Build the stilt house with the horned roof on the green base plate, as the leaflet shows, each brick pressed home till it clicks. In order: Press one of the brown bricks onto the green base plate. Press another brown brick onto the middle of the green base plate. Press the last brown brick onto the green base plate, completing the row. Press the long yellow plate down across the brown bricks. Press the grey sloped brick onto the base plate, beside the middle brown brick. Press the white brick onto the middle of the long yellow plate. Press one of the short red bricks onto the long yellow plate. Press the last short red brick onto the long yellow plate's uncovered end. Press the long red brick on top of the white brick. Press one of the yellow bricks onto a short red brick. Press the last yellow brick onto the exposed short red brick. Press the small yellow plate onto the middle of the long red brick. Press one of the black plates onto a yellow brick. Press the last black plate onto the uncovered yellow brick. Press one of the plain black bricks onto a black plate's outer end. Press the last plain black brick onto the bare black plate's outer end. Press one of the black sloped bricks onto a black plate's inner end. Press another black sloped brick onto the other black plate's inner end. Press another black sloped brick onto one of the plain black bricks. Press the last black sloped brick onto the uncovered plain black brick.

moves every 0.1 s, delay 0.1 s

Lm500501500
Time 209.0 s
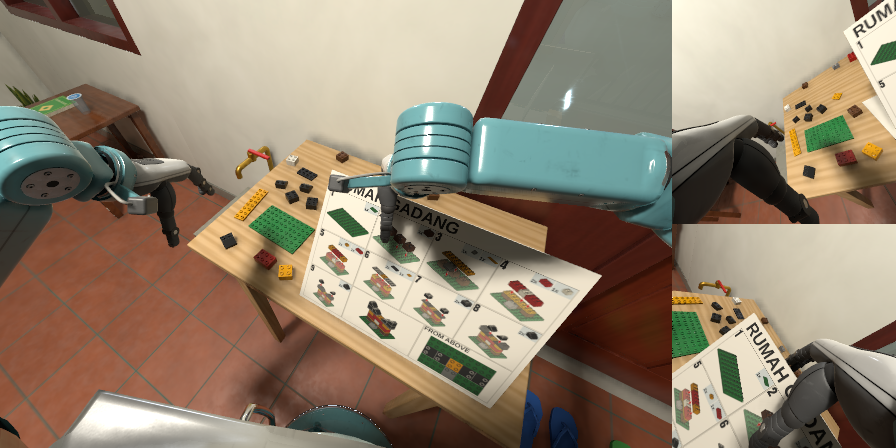C552 R522585328500600500517500599096t515488623i521606624m504606625e590542290 L436587327500600500483500401096t515512623i521394624m504394625e382577268 E510552

R495498501501497504500 Lt500494501i500506501m500506500
R487495502502492509500 Lt500489501i500511501m500512500
R483491503504489513500 Lt500488501i500512501m500512500
R482488503505489514500 Lt500487500i500512500m500512500
R483486502506489514500 Lt500488500i500511500m500512500
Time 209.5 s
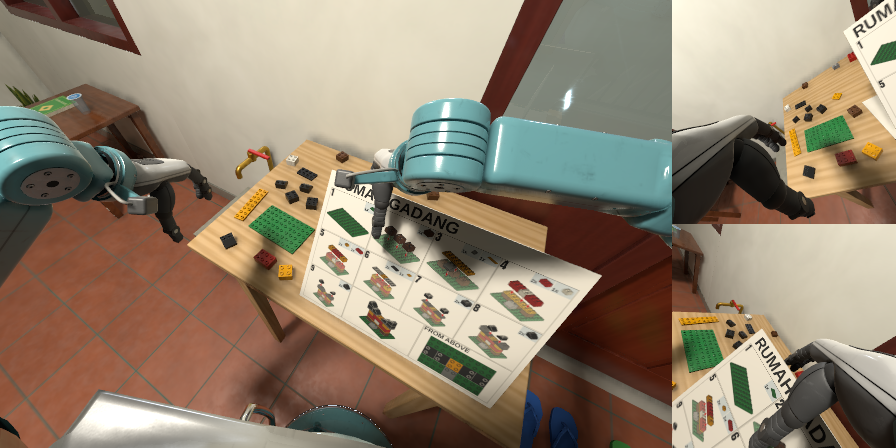C552 R516582329486599503505497600096t515488623i521606624m504606625e592544288 L436587327500600500483500401079t515500624i521407626m504406625e382577268 E510552

R484484502507489513500 Lt500488500i500511500m500512500
R486482502508489513500 Lt500495500i500502500m500502500
R488481502508489513500 Lt500486499i500508499m500504499
R490480502509490513500 Lt500498500i500503500m500503500
R491478501510490512500e513505491 Lt500493500i500507500m500505500
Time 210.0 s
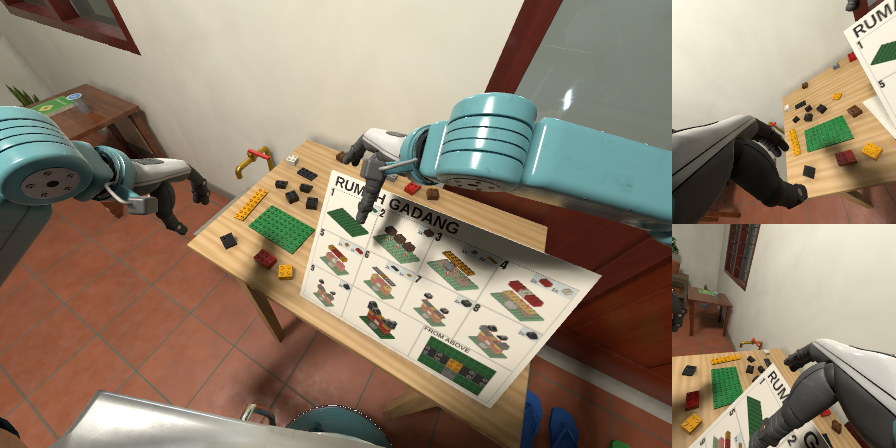C552 R507573331462592511487483598096t515488623i521606624m504606625e598548284 L436587327500600500483500401050t515484624i521420625m504417625e382577268 E510552

R493477500511491512500e513504490 Lt500504500i500499500m500501500
R495475499512491511500
R497475498513491511500 Lm500499500
R499475499514492511500
R501475498514493510500
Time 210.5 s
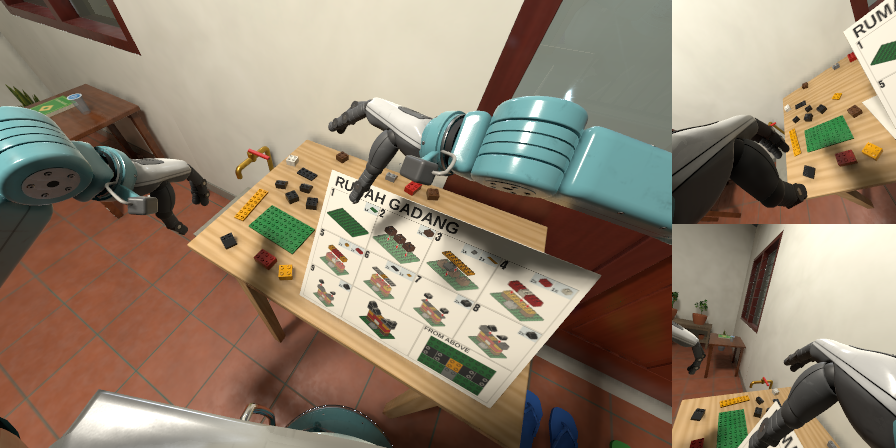C552 R504559331441578522477458588096t515488623i521606624m504606625e605551279 L436587327500600500483500401052t515486624i521420625m504420625e382577268 E510552

R503474497515494509500
R505474496515495509500
R507474495516495509500
R508475495516496508500
R510476494517497507500
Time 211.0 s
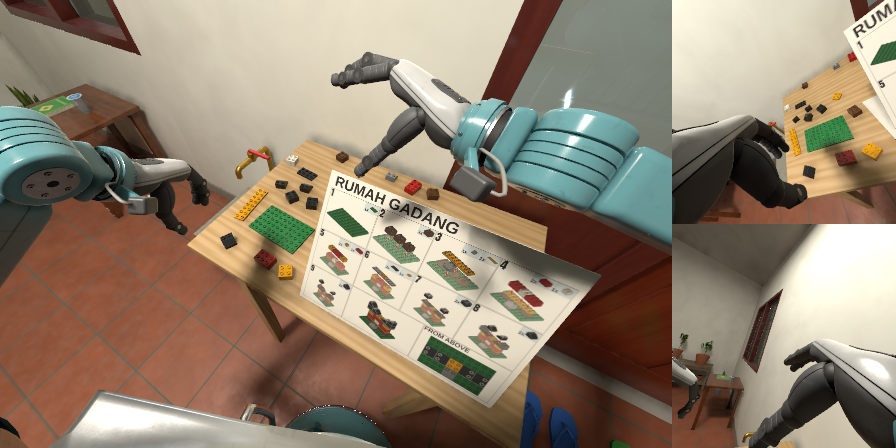C552 R505545329427559534478432570096t515488623i521606624m504606625e611556273 L436587327500600500483500401052t515487624i521420625m504420625e382577267 E510552

R512477493517498507500
R514478492517499507500
R515479491518499506500
R516480491518500505500
R517482490518501505500
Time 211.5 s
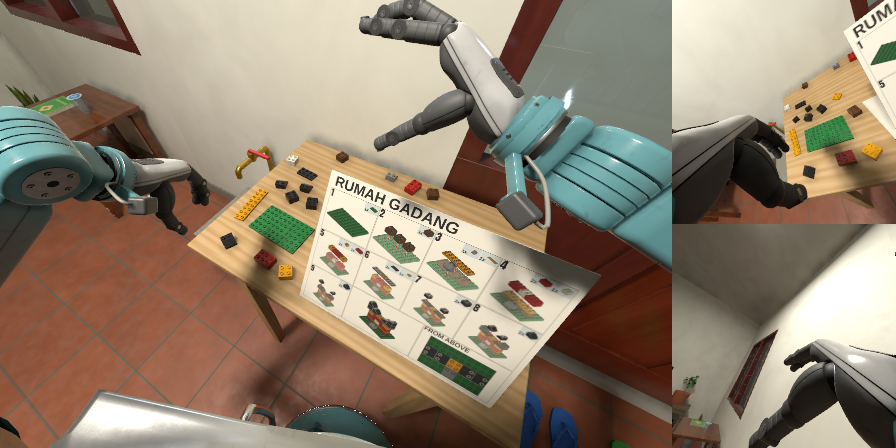C552 R513531325420535549486410541096t515488623i521606624m504606625e614566263 L436587327500600500483500401052t515487624i521420625m504420625e382577268 E510552

R518484490518502504500
R519485489518503504500
R520487489517504504500
R520489488517505503500
R521490488518506502500
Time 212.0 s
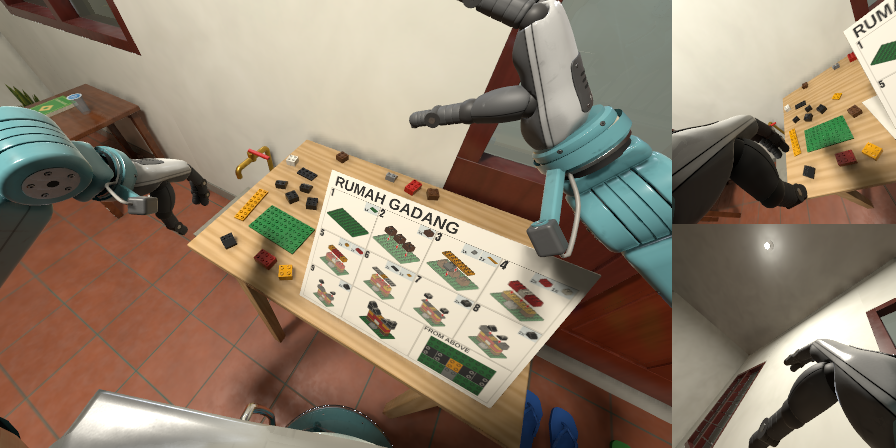C552 R524522320422511562493401510096t515488623i521606624m504606625e613579253 L436587327500600500483500401052t515487624i521420625m504420625e382577267 E510552

R521492487517507502500
R521494487517508501500
R522496487516509501500
R522499488515510500500
R522501488515511500500
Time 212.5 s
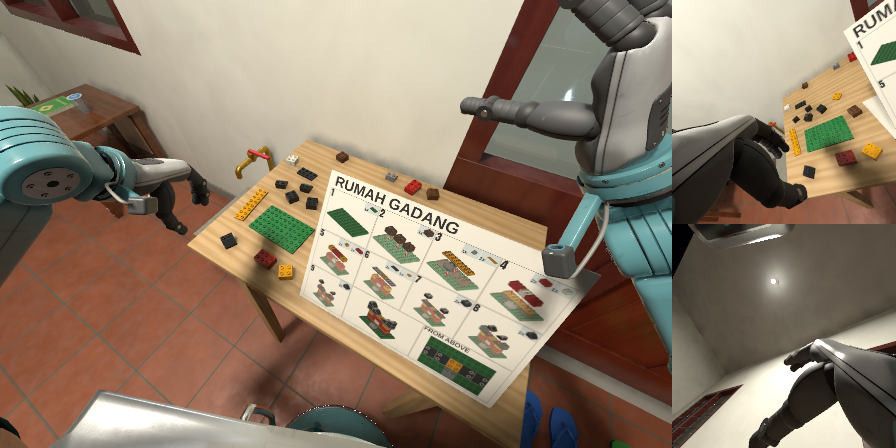C552 R536519313433490573494402481096t515488623i521606624m504606625e607591241 L436587327500600500483500401052t515487624i521420625m504420625e382577267 E510552

R522502487515511499500
R522504487514512498500e480521476
R522506488513513498500
R522509489511514498500
R521510489510515497500
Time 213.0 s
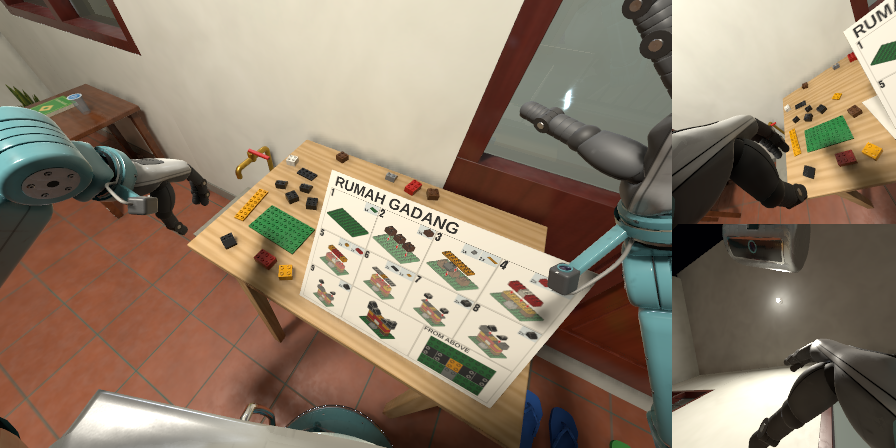C552 R547520307448474581485409461096t515488623i521606624m504606625e599600231 L436587327500600500483500401052t515487624i521420625m504420625e382577268 E510552

R521511488510515496500
R521513489509515495500
R521515490507516495500
R521516490506516494500
R520517489505516493500
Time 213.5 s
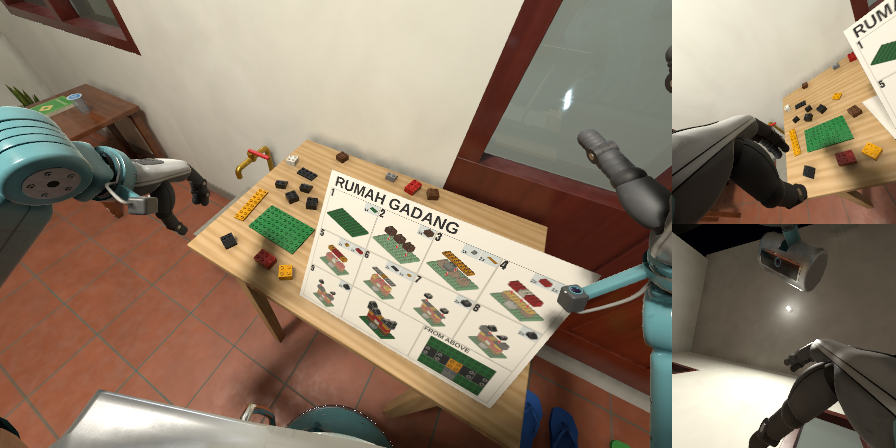C552 R560527302470464588465418454096t515488623i521606624m504606625e589606217 L436587327500600500483500401052t515487624i521420625m504420625e382577267 E510552

R520519490504517493500
R519520490502517493500
R519520489501516492500
R514515492500512494500
R507507497500506497500
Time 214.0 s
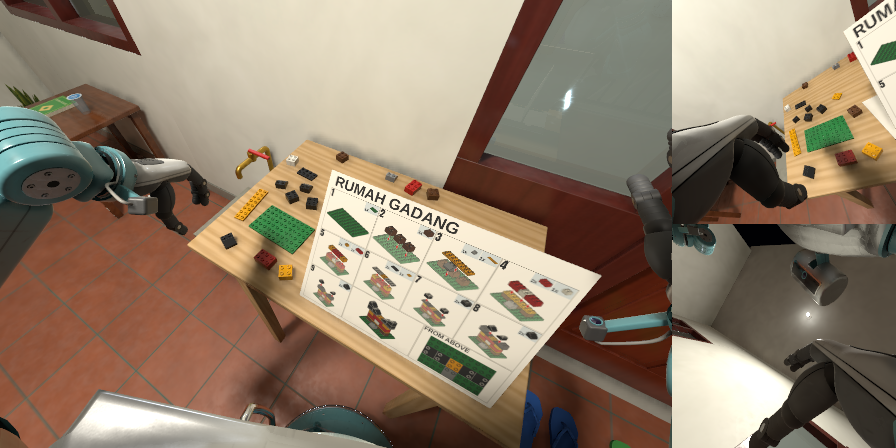C552 R571537296492462592441427464096t515488623i521606624m504606625e579607202 L436587327500600500483500401052t515487624i521420625m504420625e382577268 E510552

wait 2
R499500500
hold
L501502501499499499500
L504504503497498498500e501499505
L506507505496496497500e501498507
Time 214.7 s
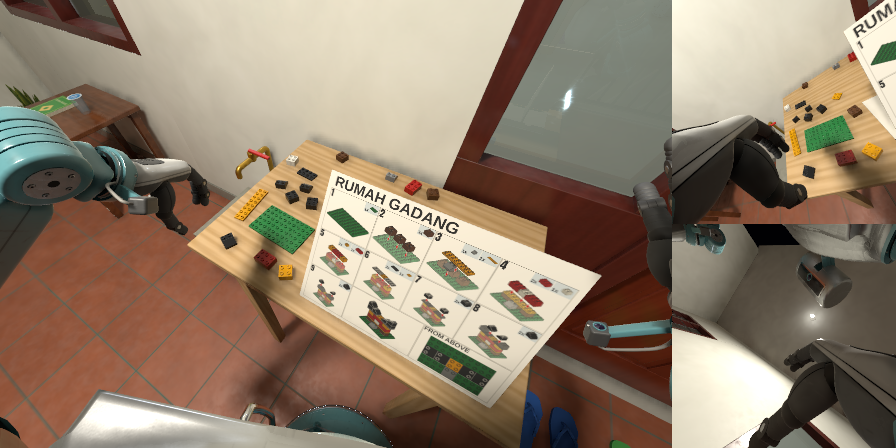C552 R572538296494462592439428466096t515488623i521606624m504606625e578607200 L437587328500600499484499401052t515487624i521420625m504420625e382577268 E510552

L507511506494494496500e502498508
L509514507492492495500e503497510
L511516509491490494500e504496512
L511518510490488494500e505495514
L511521510489486495500e505494515
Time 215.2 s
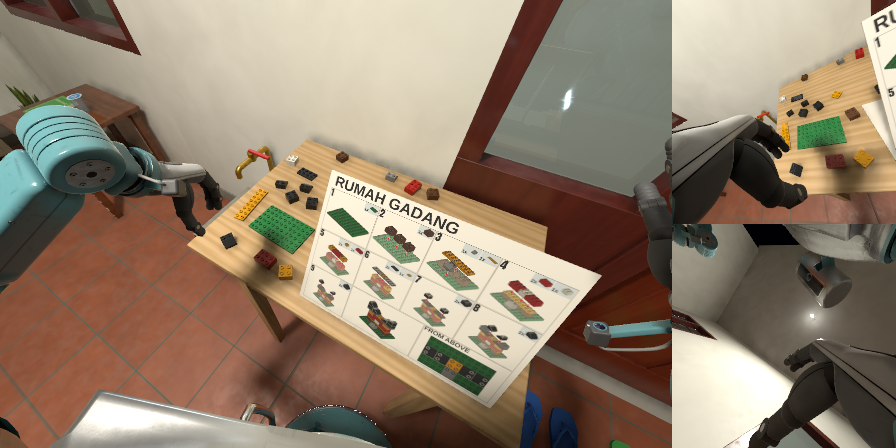C552 R572538296494462592439428466096t515488623i521606624m504606625e578607200 L441593331509599488496488401052t515487624i521420625m504420625e383576273 E510552

L509524511489484496500e505492516
L506526512488482498500e505491517
L502528512488480500500e505489518
L498529512490478501500e505487517
L492530513491476503500e504486516
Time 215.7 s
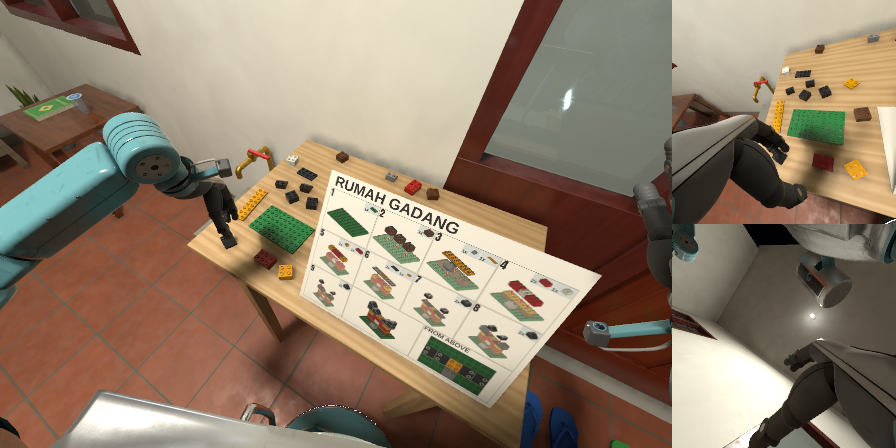C552 R572538296494462592439428466096t515488623i521606624m504606625e578607200 L445608336522593470528465411052t515487624i521420625m504420625e387570284 E510552

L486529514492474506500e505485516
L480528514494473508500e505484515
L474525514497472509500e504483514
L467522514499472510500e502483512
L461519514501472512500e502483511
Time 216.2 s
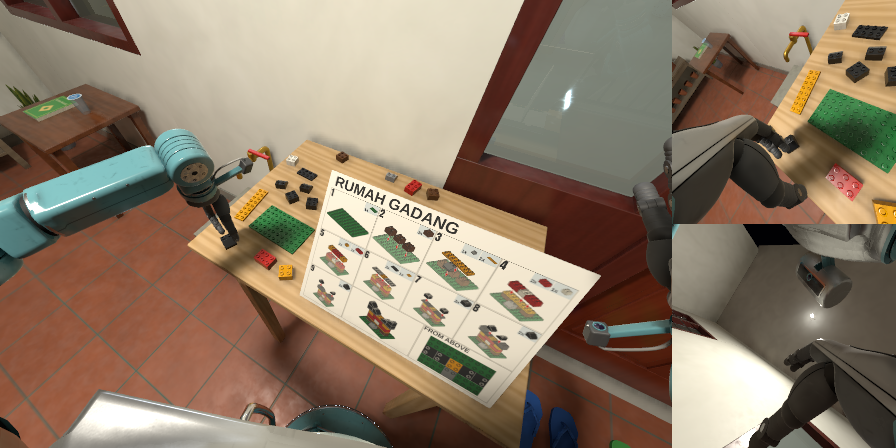C552 R572538296494462592439428466096t515488623i521606624m504606625e578607200 L435622344525593472571463440052t515487624i521420625m504420625e389561291 E510552

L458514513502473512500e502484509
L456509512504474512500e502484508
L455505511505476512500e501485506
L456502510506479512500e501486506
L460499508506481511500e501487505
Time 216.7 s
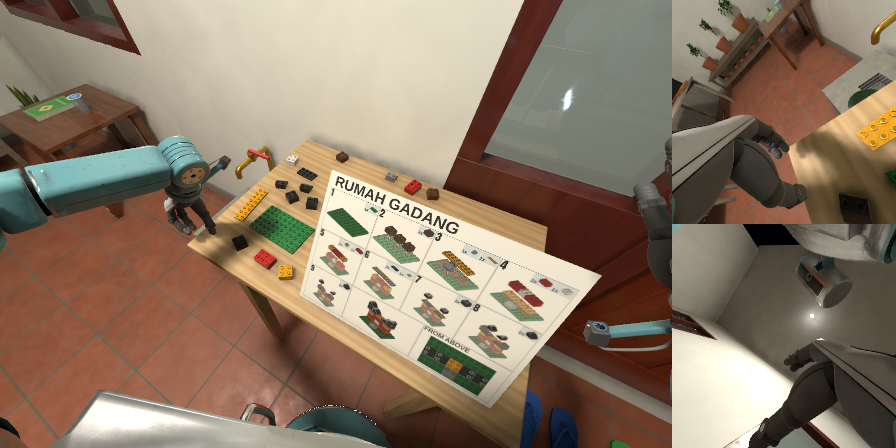C552 R572538296494462592439428466096t515488623i521606624m504606625e578607200 L414628351516598486595481476052t515487624i521420625m504420625e390555295 E510552

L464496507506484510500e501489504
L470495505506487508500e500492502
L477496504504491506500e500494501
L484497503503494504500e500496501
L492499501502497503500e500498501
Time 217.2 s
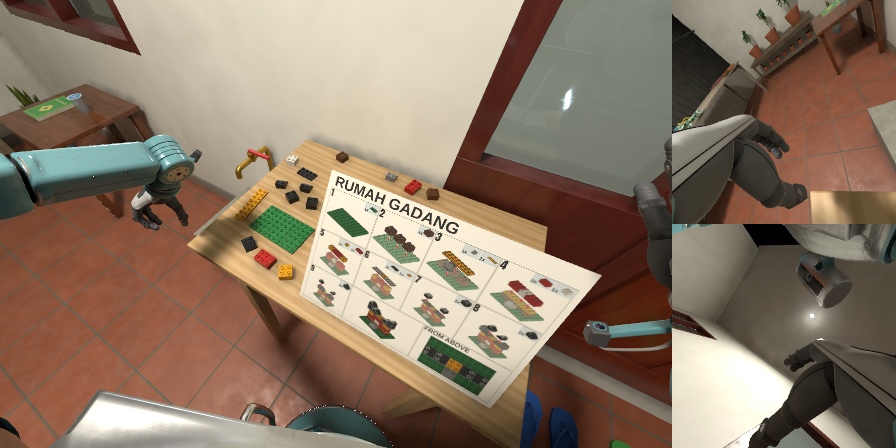C552 R572538296494462592439428466096t515488623i521606624m504606625e578607200 L396627355502600499600498502052t515487624i521420625m504420625e390549296 E510552

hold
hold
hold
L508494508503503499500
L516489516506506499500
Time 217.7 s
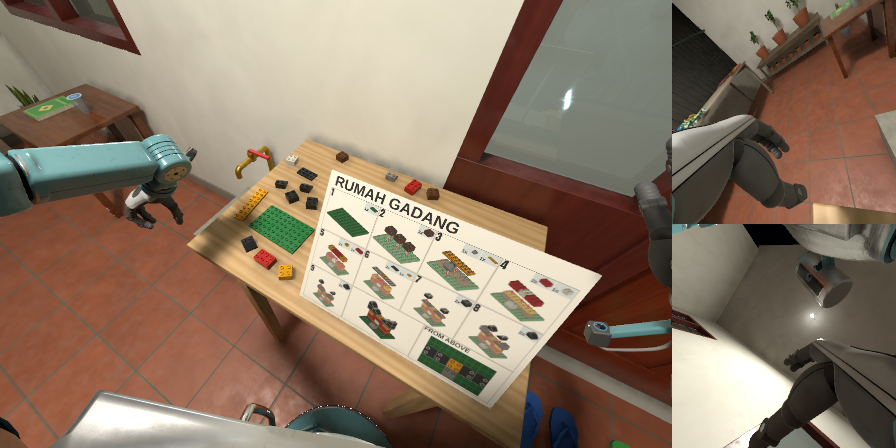C552 R572537296494462592439428466096t515488623i521606624m504606625e578607200 L394626355500600501600500504052t515487624i521420625m504420625e390548297 E510552

L521487520508508499500
L522488521509509499500
L523489523509509499500
L523491523509509499500
L522497522509508499500
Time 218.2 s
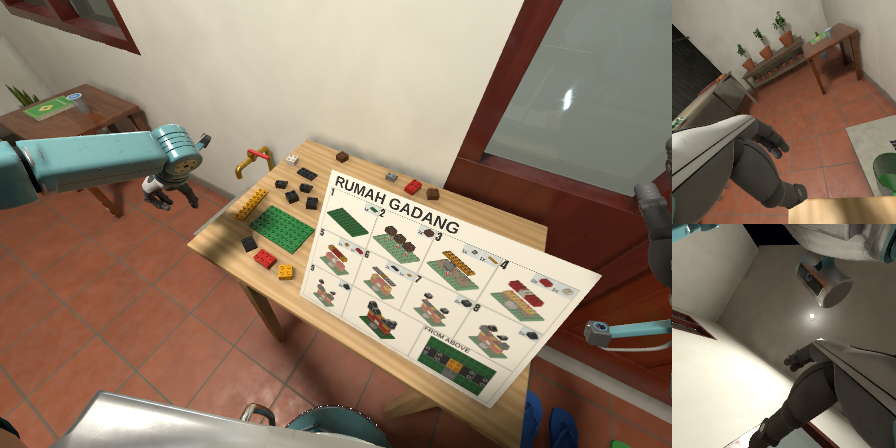C552 R572538296494462592439428466096t515488623i521606624m504606625e578607200 L405620367503599516599499489052t515487624i521420625m504420625e393547299 E510552

L520501520509507500500
L512502512505505500500
L505501504502502500500e503498502
hold
hold
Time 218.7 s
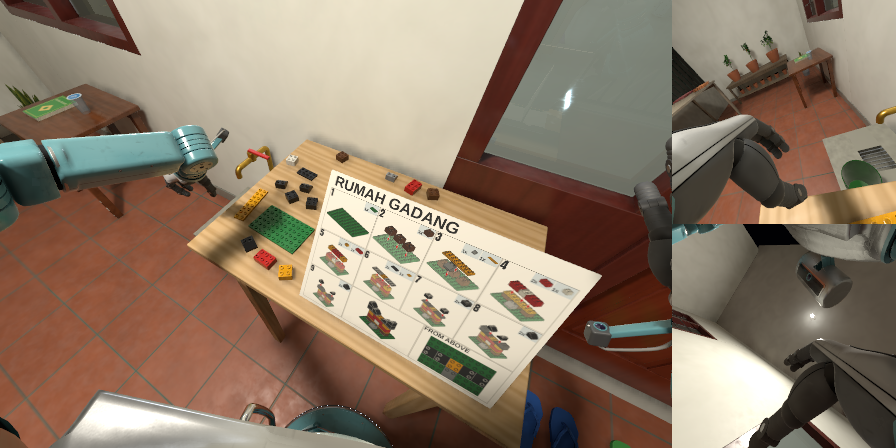C552 R572538296494462592439428466096t515488623i521606624m504606625e578607200 L412620374505597525598500480052t515487624i521420625m504420625e396548301 E510552

B500500499
B503503493
B507508482
B513514468
B518519455
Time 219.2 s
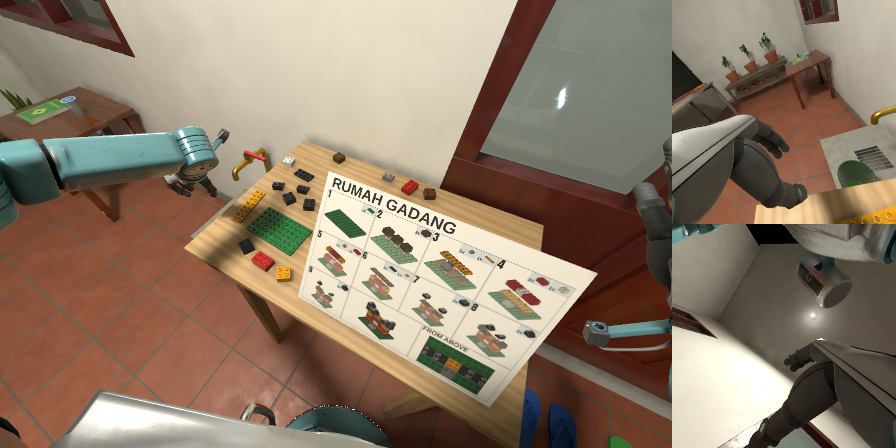C552 R572538296494462592439428466096t515488623i521606624m504606625e576607200 L412620374505597525598500480052t515487624i521420625m504420625e396548304 E510552

B522522445
B526525437
B529528431
B530529428
B530529427
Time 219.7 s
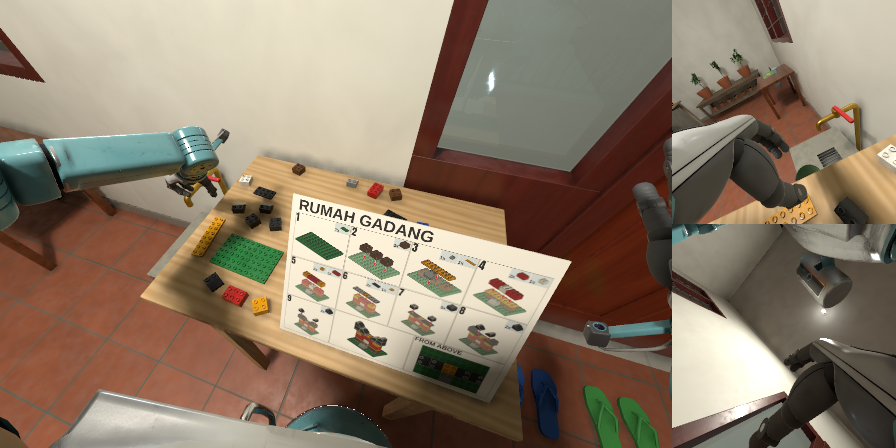C552 R572538296494462592439428466096t515488623i521606624m504606625e576607199 L412620374505597525598500480052t515487624i521420625m504420625e397548306 E510552

B529529428
B528528432
R500500500 B525525438
B522521447
B517517458
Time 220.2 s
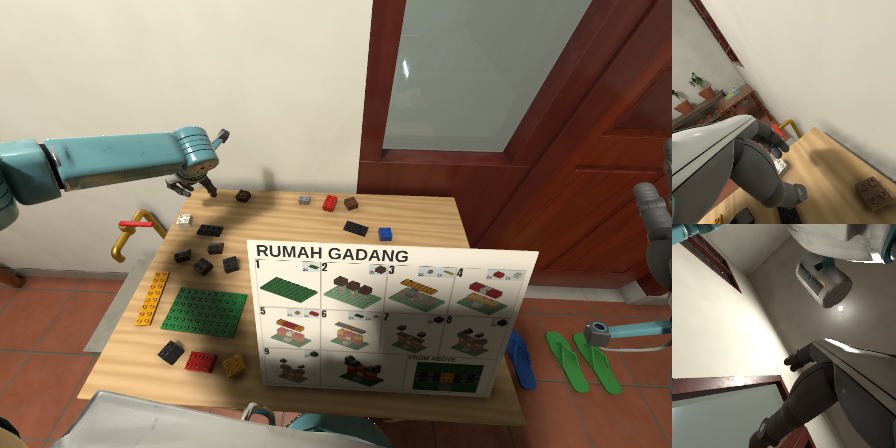C552 R572538296494462592439428466096t515488623i521606624m504606625e578607200 L412620374505597525598500480052t515487624i521420625m504420625e396548301 E510552

B512512470
B506507483
hold
hold
hold
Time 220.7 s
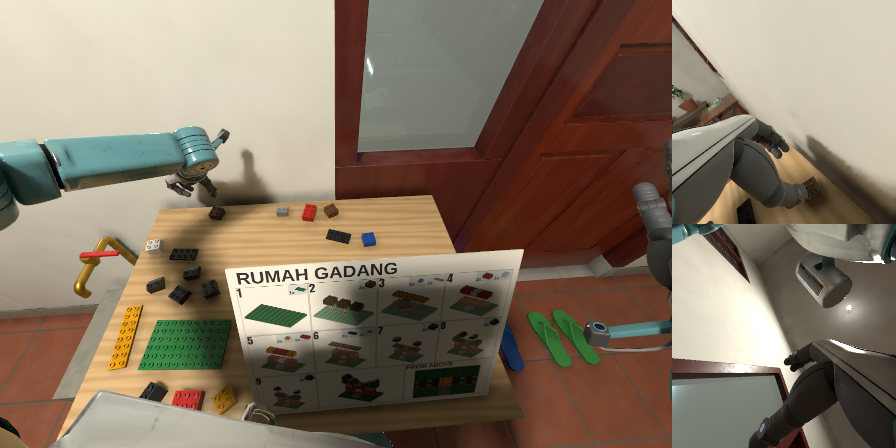C552 R572538296494462592439428466096t515488623i521606624m504606625e578607200 L412620374505597525598500480052t515487624i521420625m504420625e396548301 E510552

hold
hold
hold
L505506503500501500500
L509511505500502500500
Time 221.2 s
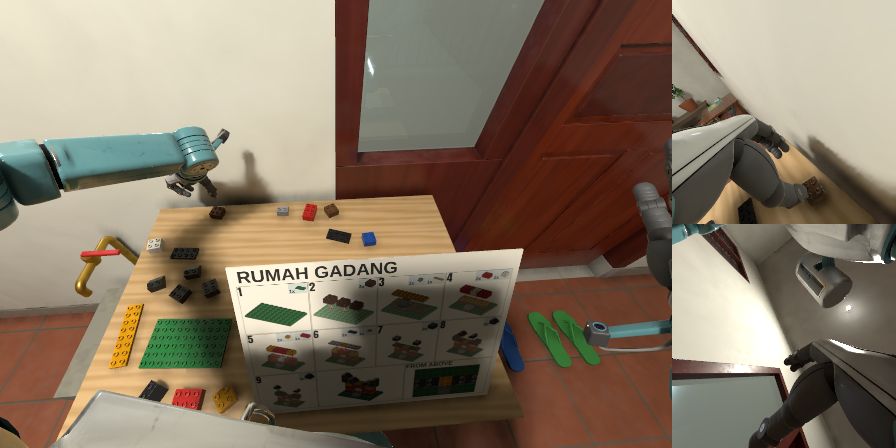C552 R572538296494462592439428466096t515488623i521606624m504606625e578607200 L412620374505597525598500480052t515487624i521420625m504420625e396548301 E510552

L508509504
hold
hold
hold
L499513500
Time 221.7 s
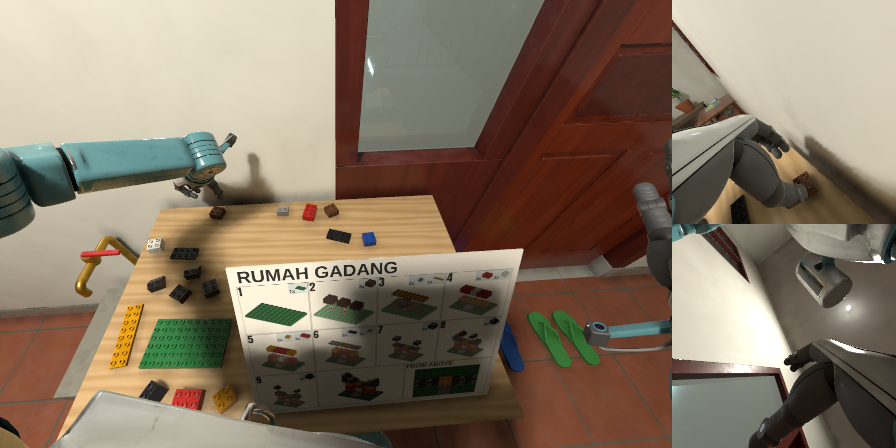C552 R572538296494462592439428466096t515488623i521606624m504606625e578607200 L415623376506597525598500479052t515487624i521420625m504420625e398550303 E510552

L499527501500499500500
L500533501
L501531500t500497500i500503500m500502500
L500524499t500495500i500505500m500505500
L500517500t500495500
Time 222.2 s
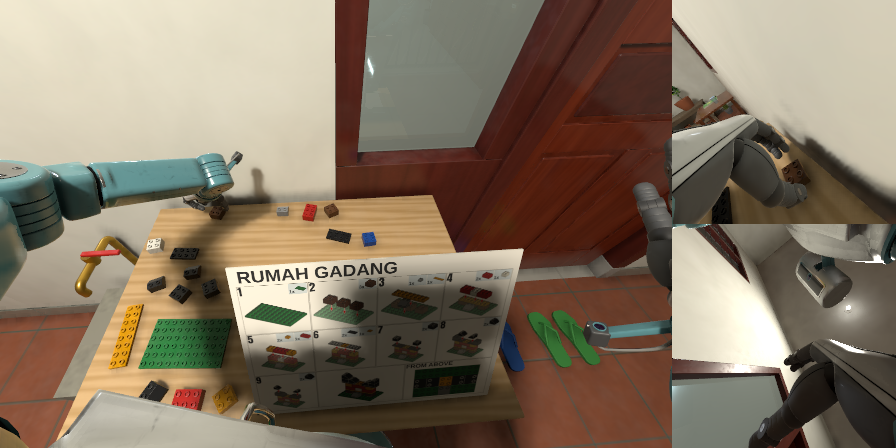C552 R572538296494462592439428466096t515488623i521606624m504606625e578607200 L415638376505597525598500479048t515484624i521422625m504422625e403558304 E510552

L500509500t500495500i500504500m500505500
Lt500498500i500502500m500501500
Lt500492499i500506499m500502499
Lt500497500i500504500m500504500
Lt500497500i500504500m500505500
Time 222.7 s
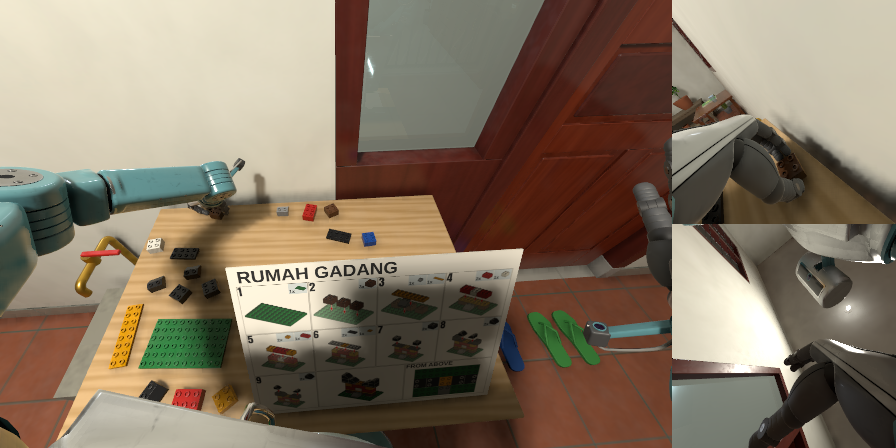C552 R572538296494462592439428466096t515488623i521606624m504606625e578607200 L415640376505597525598500479036t515478624i521429625m504426625e404559304 E510552

Lt500498501i500503501
Lt500497500i500504500m500504500
Lt500496500i500504500m500504500
Lt500499500i500501500m500499501
Lt500491498i500505499m500501500
Lt501484495i500510497m500503498
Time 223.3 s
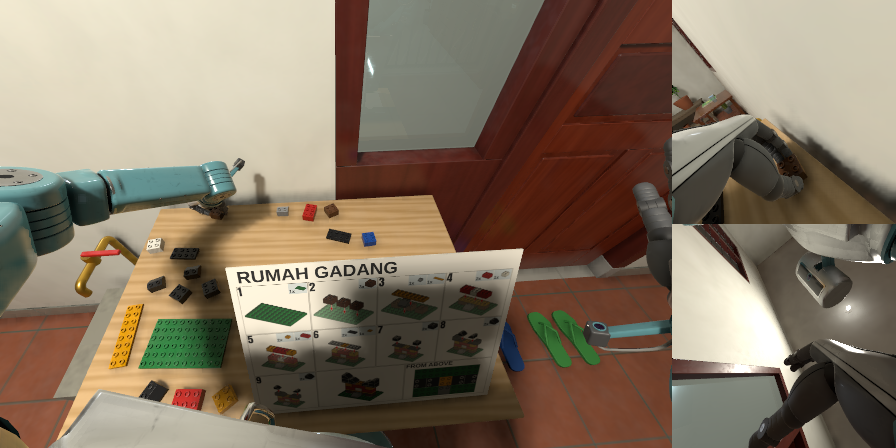C552 R572538296494462592439428466096t515488623i521606624m504606625e578607200 L415640376505597525598500479029t515476625i521432626m504432625e404559304 E510552

Lt502480494i499513496m500506498
Lt502482495
Lt502482495i499514496m500506498
hold
hold
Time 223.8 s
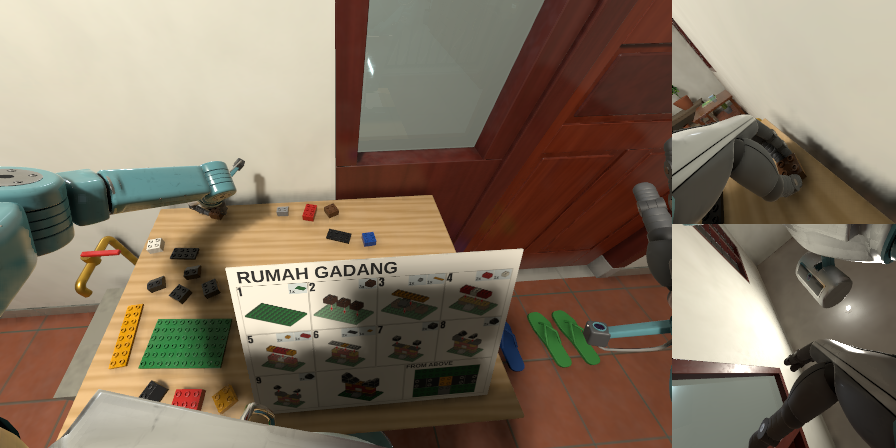C552 R572538296494462592439428466096t515488623i521606624m504606625e578607200 L415640376505597525598500479027t515474624i521433625m504432625e404559304 E510552

L498489500500503501500t503475492i500518494m500508497e493490499
L495478499500506502500t503473491i500519494e486483497
L491474498500511504500
L489475497500515505500
L488476496500517505500
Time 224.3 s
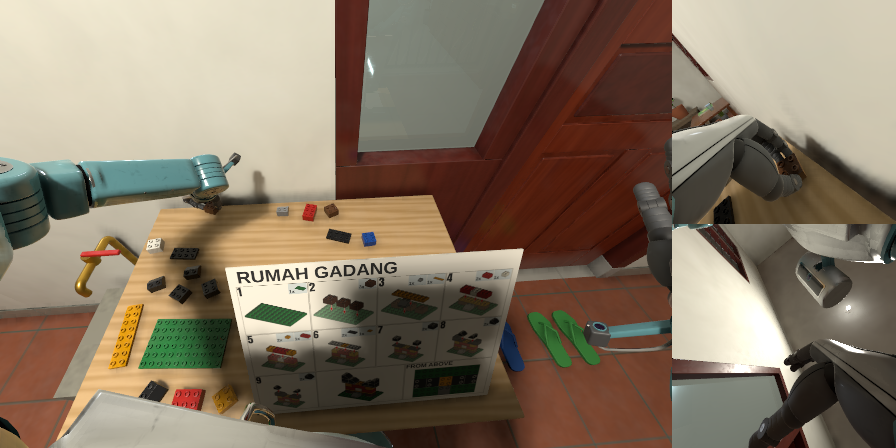C552 R572538296494462592439428466096t515488623i521606624m504606625e578607200 L413633375504597525596503471026t515474624i522433625m504432625e399554302 E510552

L488476495500517505500
L488476495499517505500
L489476495499517505500
L489477494499517505500
L489477494500517505500
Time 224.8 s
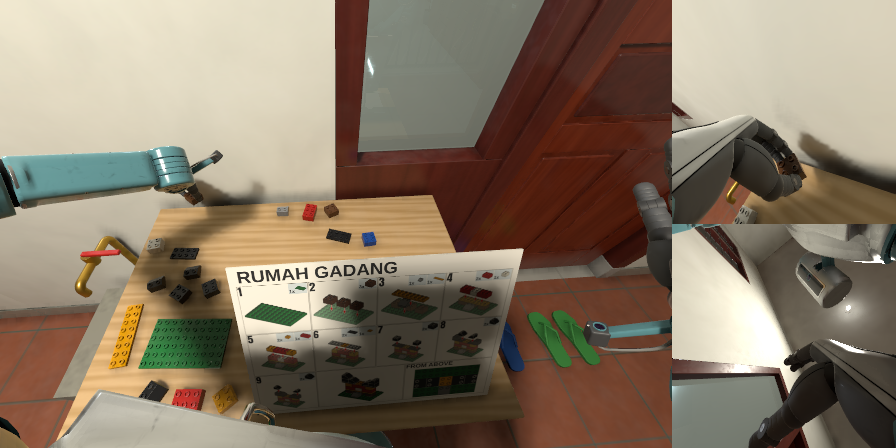C552 R572538296494462592439428466096t515488623i521606624m504606625e578607200 L407620373503597523581511443026t515474624i522433625m504432625e386546293 E510552

L489476494500517505500
L489476493499517505500
L489477492499517505500
L489477491499517505500
L490477491499517505500
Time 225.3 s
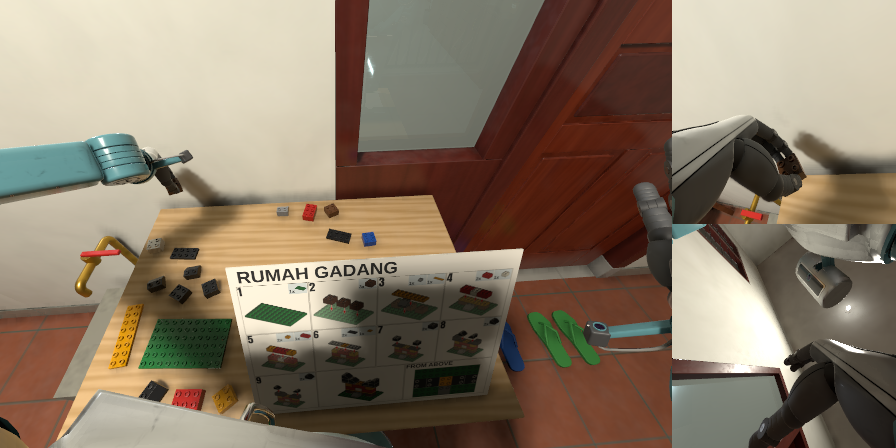C552 R572538296494462592439428466096t515488623i521606624m504606625e578607200 L401607369500598521558517420026t515474624i522433625m504432625e376541281 E510552

L490477490499518504500
L490477490498518504500
L490478489498517505500
L491478488498517505500
L491479487498517504500
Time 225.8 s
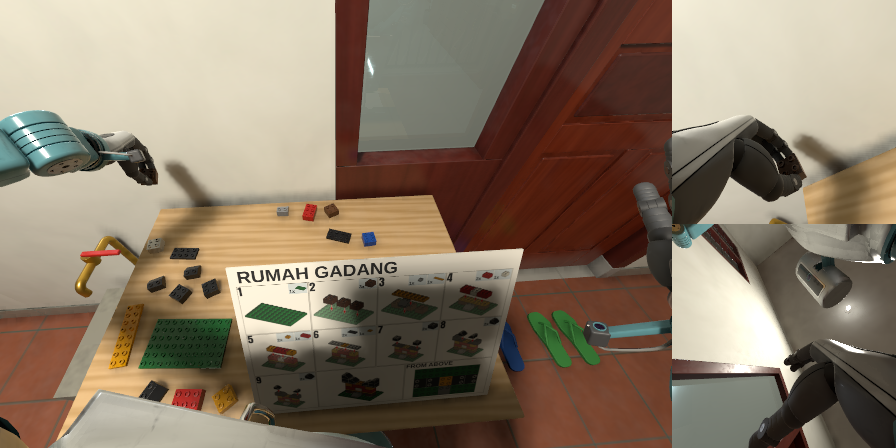C552 R572538296494462592439428466096t515488623i521606624m504606625e578607200 L395594363497598519525519405026t515474624i522433625m504432625e368538265 E510552

L491479486498517504500
L492479485499517504500t504472491
L492479484499518504500
L493480483498518505500
L493482482497517505500
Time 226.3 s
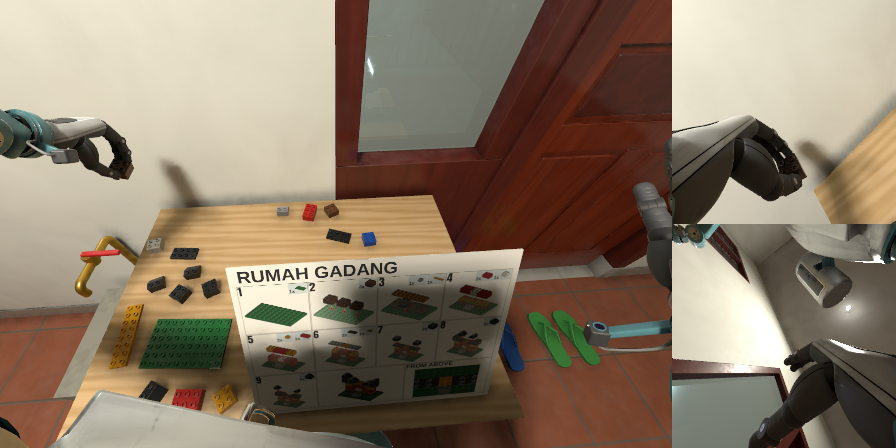C552 R572538296494462592439428466096t515488623i521606624m504606625e578607200 L390582355496598518492517402026t515473624i522433625m504432625e365538253 E510552

L495482482498517504500e498505486
Re500500500 L495483481498518504500e499506487
L496484479498518504500
L497484478498518504500
L497488477497518504500
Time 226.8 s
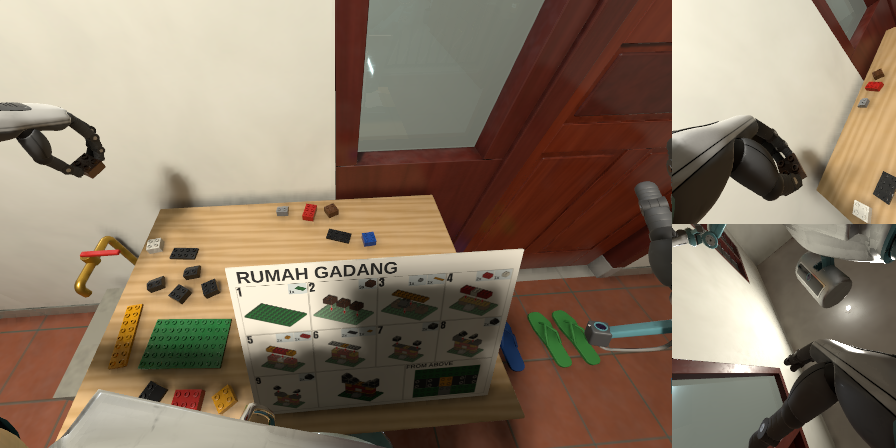C552 R572538296494462592439428466096t515488623i521606624m504606625e578607200 L388574345494598516463513408026t516473624i522433625m504432625e365540247 E510552

L499489477497517504500i498520493
L500490476497517504500
L501492474497517504500
L502494474497517503500
L504496474497517503500
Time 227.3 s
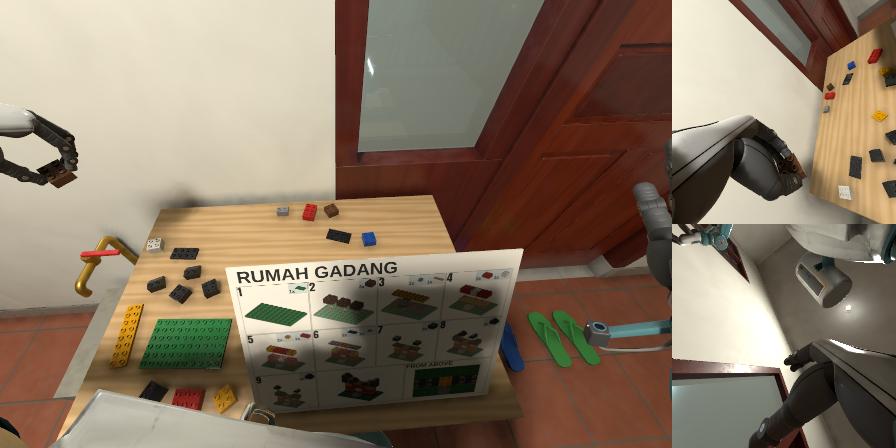C552 R572538296494462592439428466096t515488623i521606624m504606625e578607200 L387568332491599514435505424026t516473624i520433625m504432625e364541241 E510552

L505498474497518503500e502505494
L506500475497518503500e501507495
L507503475496517503500
L509506475496517504500
L510508476497517504500
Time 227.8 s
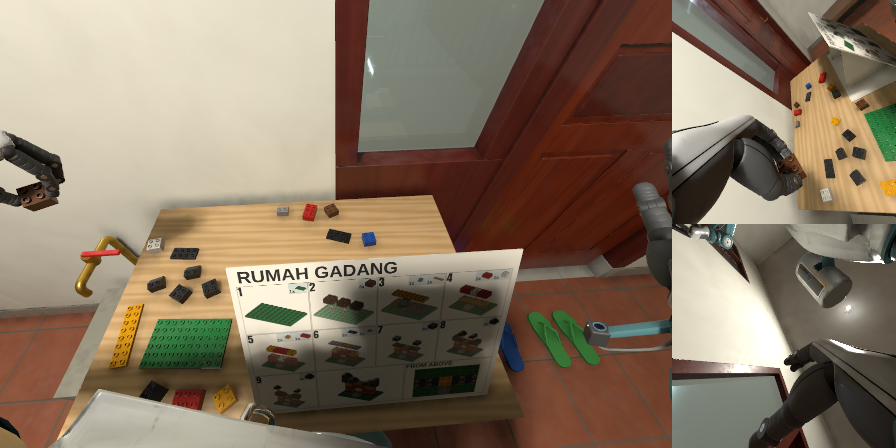C552 R572538296494462592439428466096t515488623i521606624m504606625e578607200 L390568319490599512414498448026t516473624i520433625m504432625e365543237 E510552

L510510477497517503500
L511511479496517502500
L512513480496517502500
L513514481496517503500
L513515482496517503500
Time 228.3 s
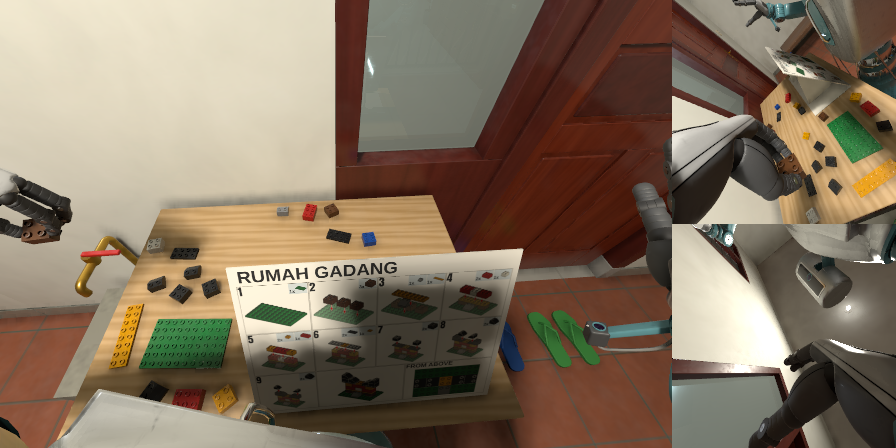C552 R572538296494462592439428466096t515488623i521606624m504606625e577607200 L396573306488599510403490478026t516473624i520433625m504432625e365544234 E510552

L513517484496517503500
L514518485496518503500
L514518486496518502500
L514519487496517502500t502473490m501507498e501502507
L514520488496517502500e499501509
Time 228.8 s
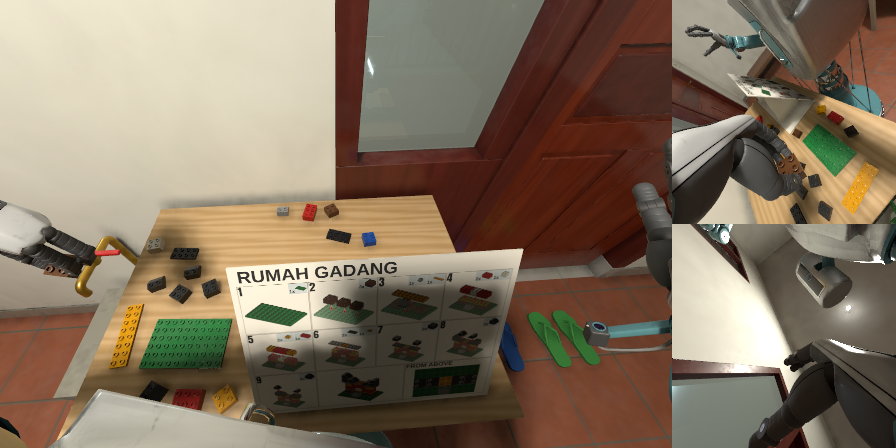C552 R572538296494462592439428466096t515488623i521606624m504606625e577607200 L403583297485599507402484514026t516473624i520433625m504432625e365543236 E510552

L514520490497517502500
L514521491496517502500
L514521492496517502500
L514521493496517502500
L515522493496517502500
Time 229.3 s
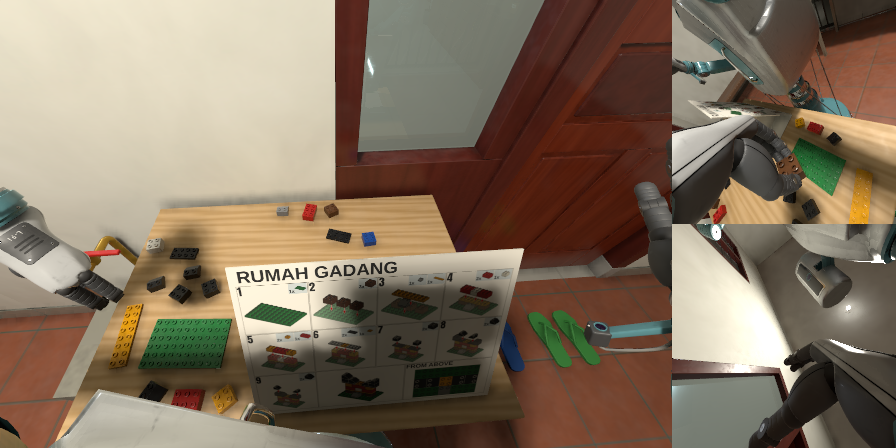C552 R572538296494462592439428466096t515488623i521606624m504606625e578607200 L410593292483598506411482543026t515473624i520433625m504432625e364541242 E510552

L515522493496517502500
L514522495496517502500
L514523496496517502500
L514523497495517502500
L514523497495517502500
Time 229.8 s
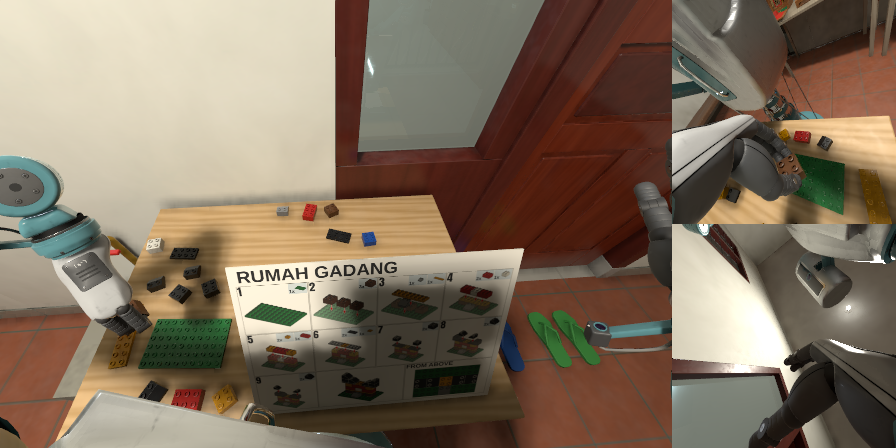C552 R572538296494462592439428466096t515488623i521606624m504606625e578607200 L418606289481598504432484572026t515473624i520433625m504432625e367539260 E510552

L514523498496517501500
L514522499496517501500e515499538
L514522499496517502500e519500540
L514523500496517502500e522505539
L514524500495517501500
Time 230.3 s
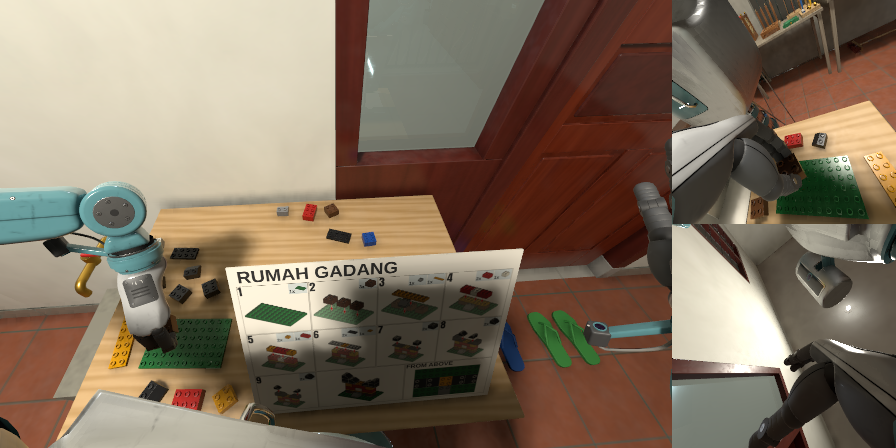C552 R572538296494462592439428466096t515488623i521606624m504606625e578607200 L425617288478598502456488589026t515473624i520433625m504432625e374539277 E510552

L514523501495517501500
L513523502495517501500
L513523502495516501500
L512524502496515501500
L510522501496513500500
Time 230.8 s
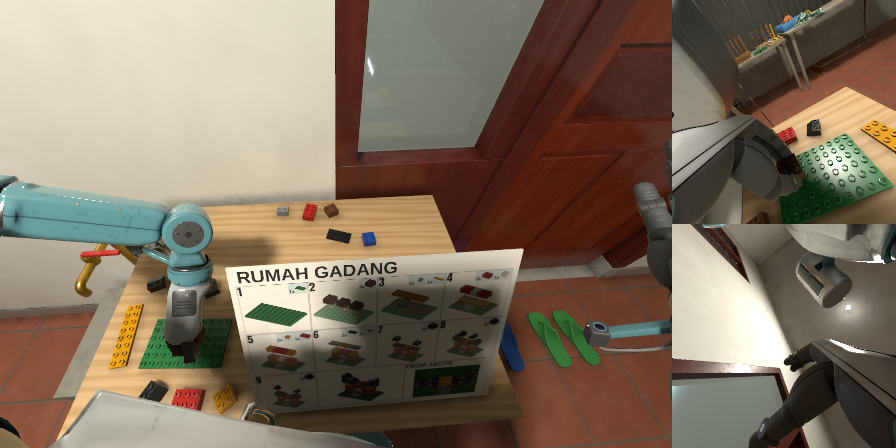C552 R572538296494462592439428466096t515488623i521606624m504606625e578607200 L433631288476597500489497599026t515473624i520433625m504432625e391547298 E510552

L506514500498507500500
hold
L500500500500500500500
hold
hold
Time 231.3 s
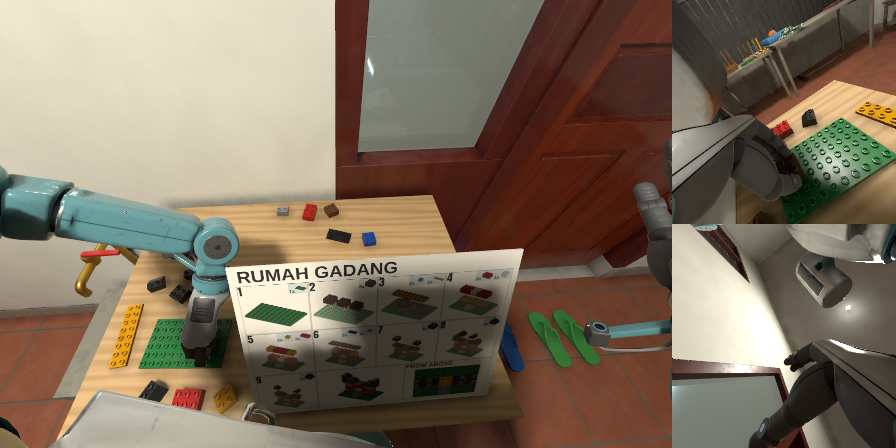C552 R572538296494462592439428466096t515488623i521606624m504606625e578607200 L435636288476597499498500600026t515473624i520433625m504432625e394550300 E510552

L501501501
L501502502501501500500
L500502501
hold
hold
